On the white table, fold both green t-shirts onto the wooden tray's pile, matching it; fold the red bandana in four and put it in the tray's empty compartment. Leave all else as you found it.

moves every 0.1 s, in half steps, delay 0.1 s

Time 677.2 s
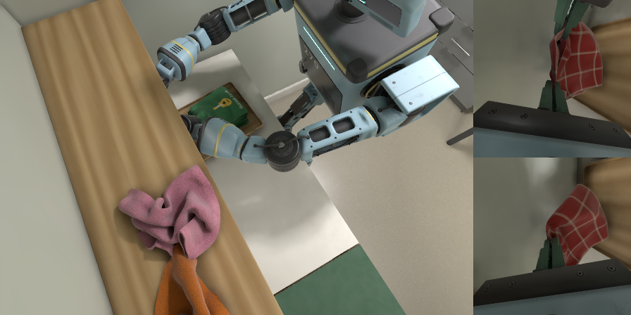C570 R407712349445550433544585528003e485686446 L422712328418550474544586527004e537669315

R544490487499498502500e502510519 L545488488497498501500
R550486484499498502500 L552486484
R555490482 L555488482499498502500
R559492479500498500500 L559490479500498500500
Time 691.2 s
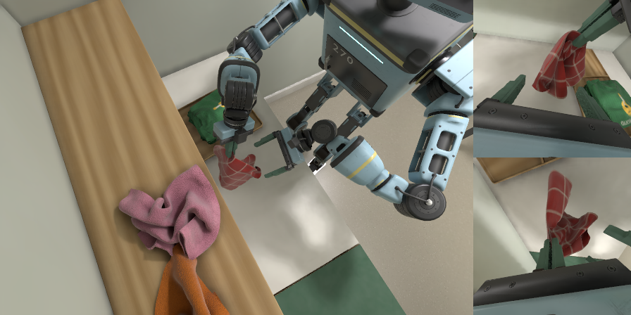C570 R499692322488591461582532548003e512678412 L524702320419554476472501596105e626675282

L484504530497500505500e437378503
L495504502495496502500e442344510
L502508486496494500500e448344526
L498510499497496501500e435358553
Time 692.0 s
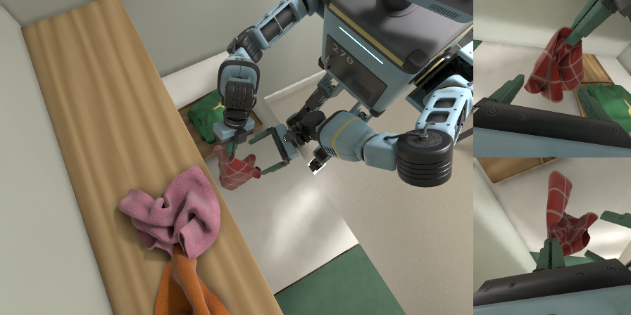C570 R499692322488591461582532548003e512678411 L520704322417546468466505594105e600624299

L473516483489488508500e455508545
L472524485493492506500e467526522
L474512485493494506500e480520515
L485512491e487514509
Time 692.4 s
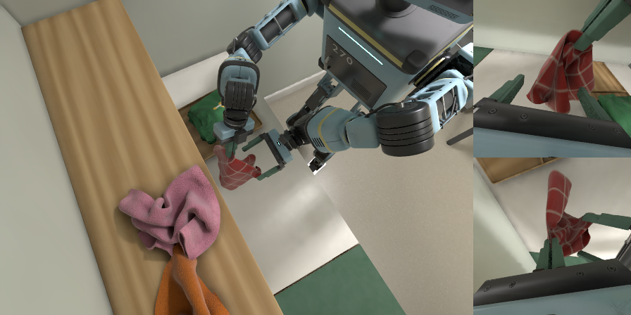C570 R499692322488591461582532548003e511679411 L515706317418538458459510590105e591622310

L491506496
hold
hold
hold
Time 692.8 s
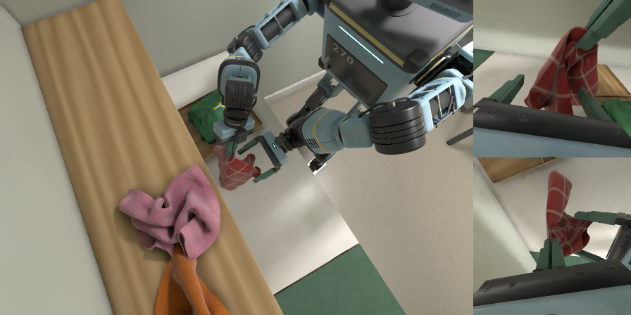C570 R500692322488591461582532548003e512678412 L513708316418537456457511590105e589624312

hold
hold
hold
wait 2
L500500500500500500494
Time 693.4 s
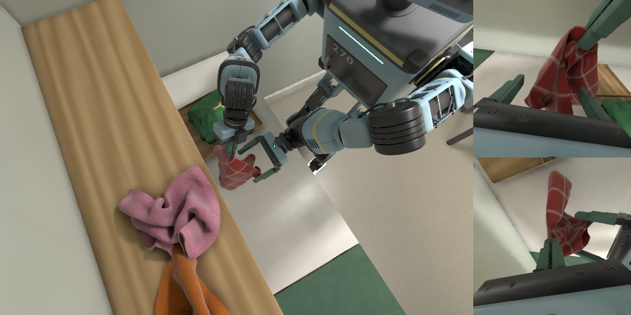C570 R499692322488591461582532548003e512678412 L513708316418537456457511590105e589624312

hold
L500500500500500500494
hold
L500500500500500500494
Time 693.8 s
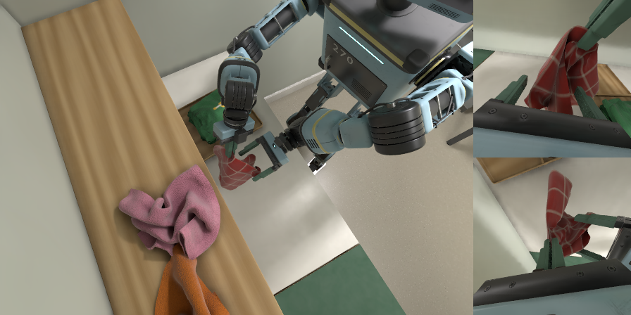C570 R499692322488591461582532548003e512678412 L513708316418537456457511590093e589624312

hold
L500500500500500500494
hold
L500500500500500500494
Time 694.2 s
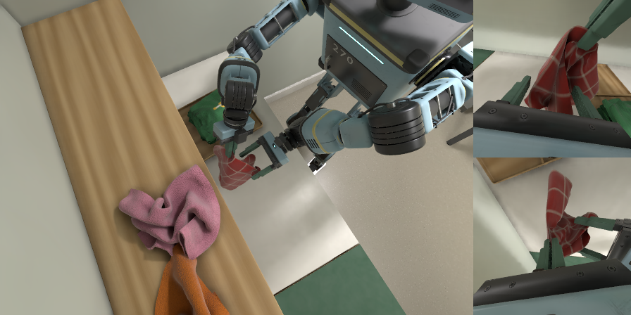C570 R499692322488591461582532548003e512678412 L513708316418537456457511590081e589624312

hold
L500500500500500500494
hold
L500500500500500500494
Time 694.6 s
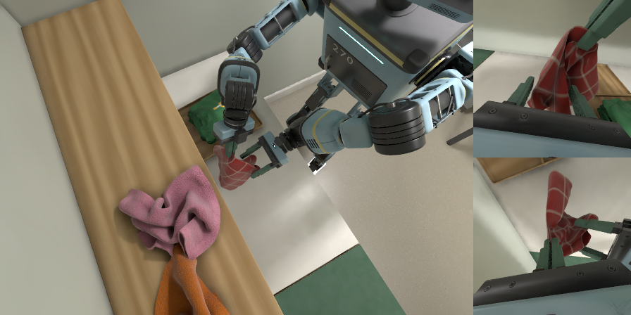C570 R499692322488591461582532548003e512678412 L513708316418537456457511590069e589624312

hold
L500500500500500500494
hold
L500500500500500500494
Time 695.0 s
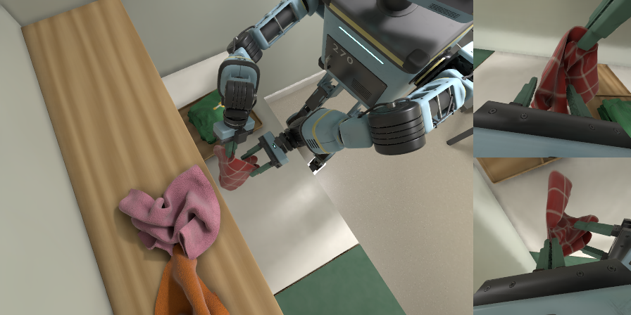C570 R499692322488591461582532548003e512678412 L513708316418537456457511590057e589624312

hold
L500500500500500500494
hold
L500500500500500500494
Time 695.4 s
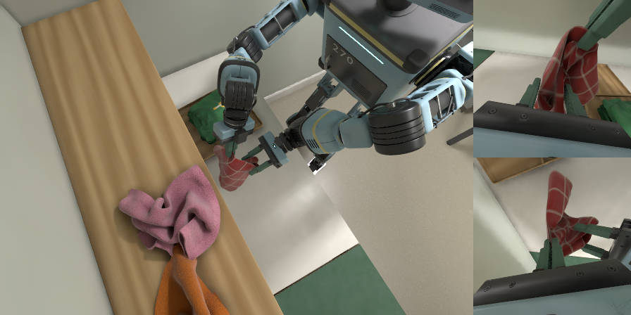C570 R499692322488591461582532548003e512678412 L513708316418537456457511590045e589624312

hold
L500500500500500500494
hold
L500500500500500500494
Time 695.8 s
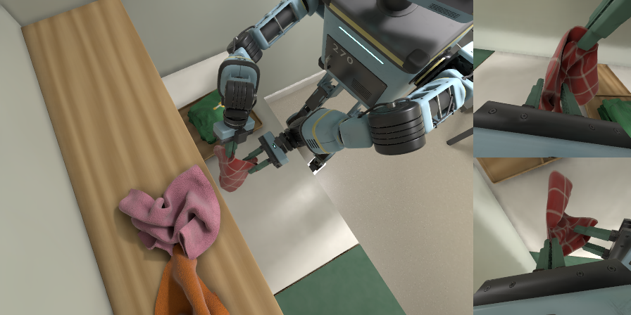C570 R499692322488591461582532548003e512678412 L513708316418537456457511590033e589624312

hold
L500500500500500500494
hold
L500500500500500500494
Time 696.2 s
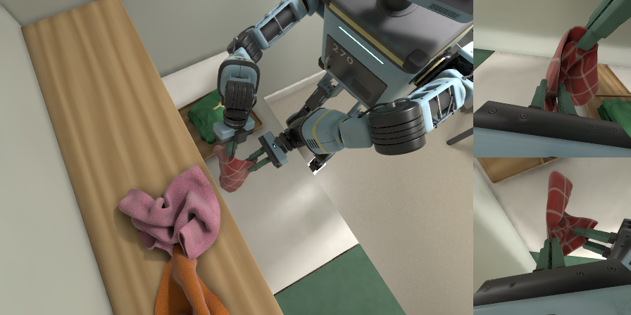C570 R499692322488591461582532548003e512678412 L513708316418537456457511590021e589624312

hold
L500500500500500500497
hold
hold
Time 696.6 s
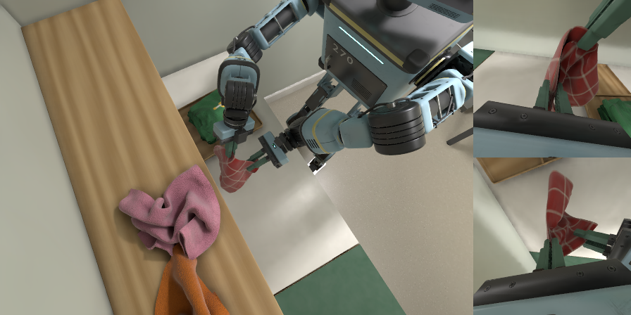C570 R499692322488591461582532548003e512678412 L513708316418537456457511590012e589624312

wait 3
L500500500500500500503
hold
L500500500500500500497
hold
hold
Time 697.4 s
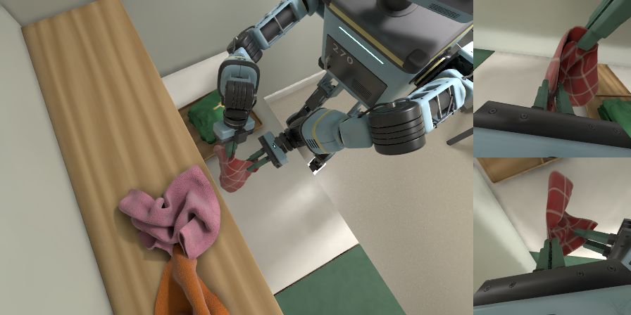C570 R499692322488591461582532548003e512678412 L513708316418537456457511590013e589624312

hold
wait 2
L500500500500500500494
L500500500500500500494
hold
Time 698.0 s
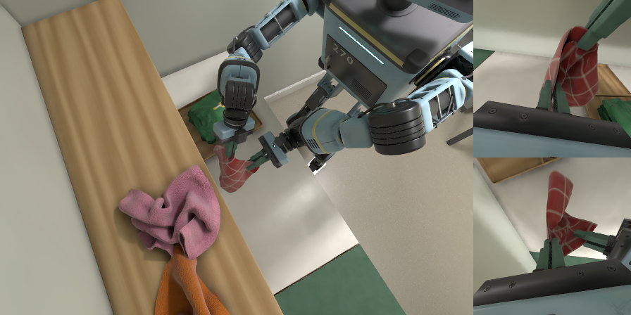C570 R499692322488591461582532548003e512678412 L513708316418537456457511590003e589624312

L500500500500500500495
hold
hold
hold
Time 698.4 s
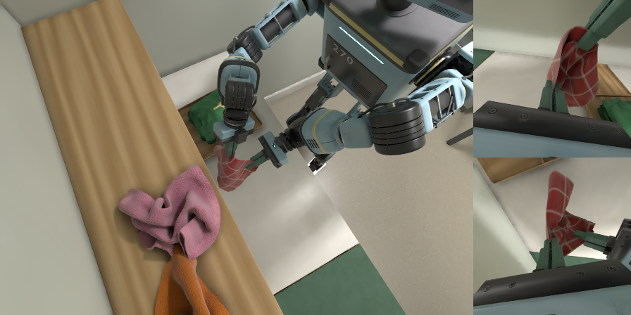C570 R499692322488591461582532548003e512678412 L513708316418537456457511590003e589624312

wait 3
L501500498504504495500e504490502
L502498496509508491500
L503496493512512484500
L503498493516516481500e541476464
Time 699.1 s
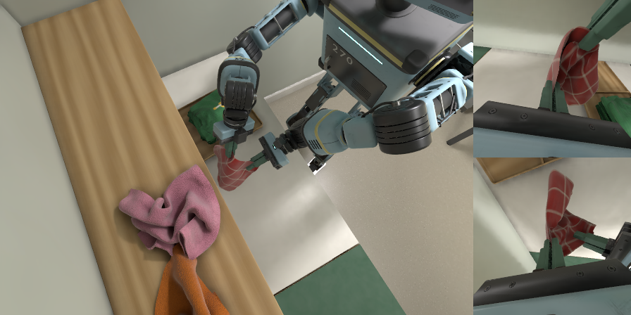C570 R499692322488591461582532548003e511679411 L513708316418542461461510592003e590622311

L505500494517518483500e564518420
L507500490515518487500e570542412
L506498487512518488500e558524439
L501488487503520488500e541498469
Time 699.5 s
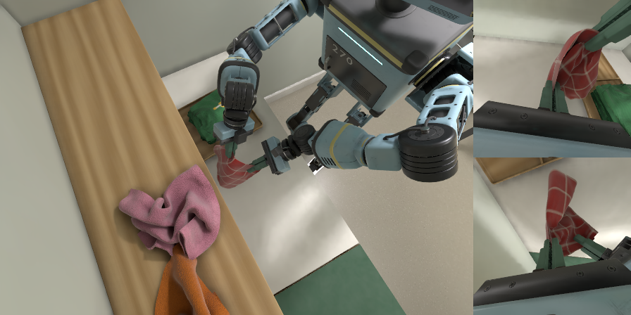C570 R499693322488591461582531548003e511679411 L514709314420555474472504596003e602624298

L504496491496522485500e527490484
L503492488491524487500e519484493
L502490486488524488500e514474502
L503496488487524485500e509478504
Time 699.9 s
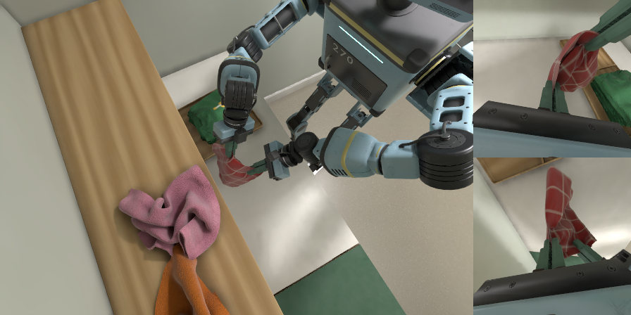C570 R499692322488591461582532548003e512678412 L515706311423563487490509599003e609622293

L503492488487524485500e504474511
L503490488486524487500e498468519
L501490487486524487500e495462524
L501490487488524488500e496468522
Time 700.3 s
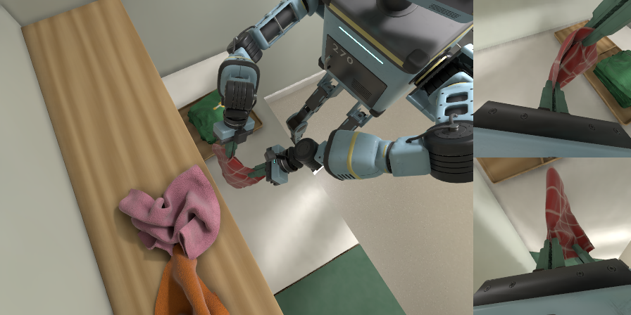C570 R499692322488591461582532548003e512678412 L515705309428569493509519598003e610616295

L501490489488522488500e499482513
L502494490490520489500e502490505
L498486490491518491500e505488504
L500494491491516491500e503492504
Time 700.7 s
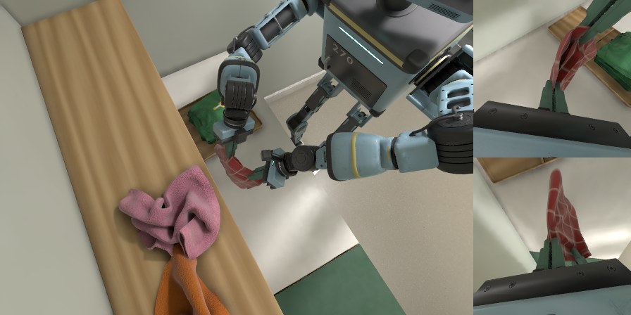C570 R499692322487591461582532548003e512678412 L515702306434575498526525593003e610612298

L500494491489518490500e500500500
L500490491489518490500e511510485
L500490491489520490500
L500490491488522488500
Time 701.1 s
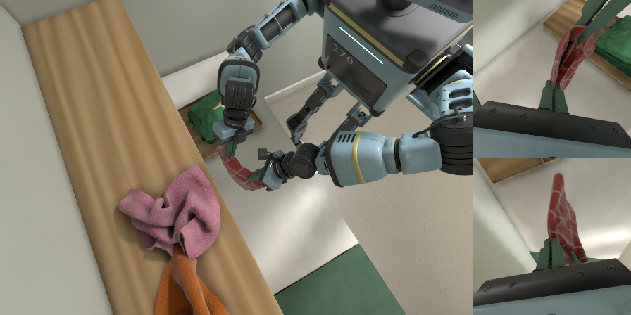C570 R499692322488591461582532548003e512678412 L515700304439579501539529587003e611612298

L499488488486524487500e518542466
L499486488486526487500e511542472
L499486488486526487500e505536480
L498486490486524487500e494520493
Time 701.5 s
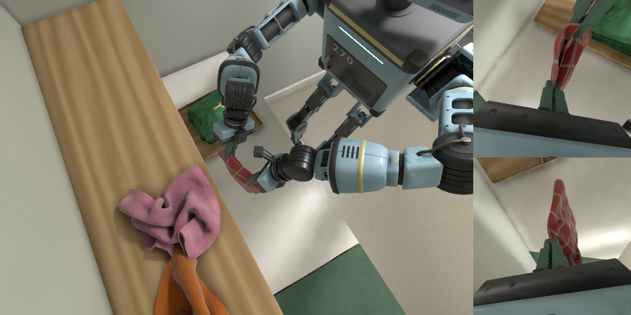C570 R499692322488591461582532548003e512678412 L515698302446584503554532578003e614620291

L498486490486524487500e488508501
L496484489486524487500
L496488489488524488500
L496488489490520489500
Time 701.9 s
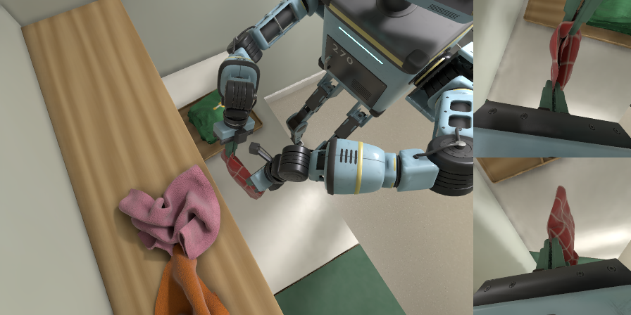C570 R500692322488591460582532548003e512679411 L515695300457590503572533561003e612623291

L497490492491516491500
L498492495492512494500
L500496496494506495500
hold
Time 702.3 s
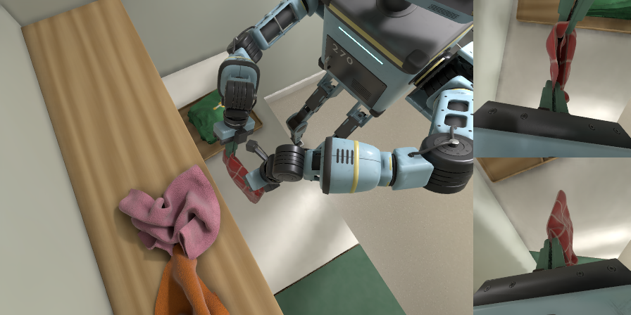C570 R500692322488591460582532548003e512679411 L514693299462593502580531551003e609624292

hold
L502500496500500500500
hold
hold
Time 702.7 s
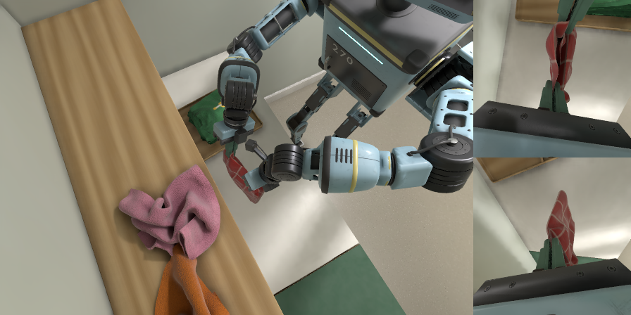C570 R500692322488591460582532548003e512679411 L514693299463593502581531550003e609624292

hold
hold
hold
hold
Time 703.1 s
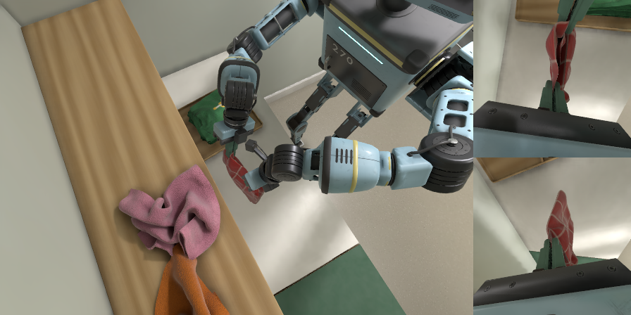C570 R500692322488591460582532548003e512679411 L514693299463593502581531550003e609624292

hold
hold
hold
hold
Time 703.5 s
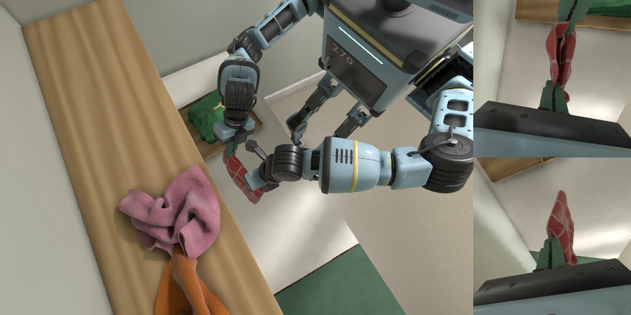C570 R500692322488591460582532548003e512679411 L514693299463593502581531550003e609624292

hold
R501504498500498504500 L504504497496496503500
R503508495497496507500 L505508498494494508500
R505512494494496513500 L508512497492494512500
